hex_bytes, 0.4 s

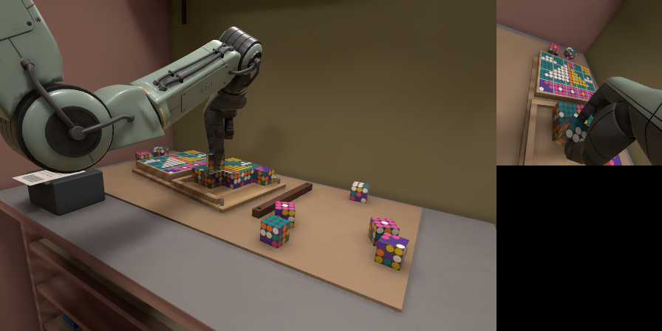R -73 183 717, 0 100 0, -29 0 96, 21, tips 20 29 148, 20 82 150, 8 54 76, -14 52 67. Base. Camera 296, 1 28 96, 100 -4 0

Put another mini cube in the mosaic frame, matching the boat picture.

9DB94C80880A7F9463F3E800800800800800800800800800800800800800800800
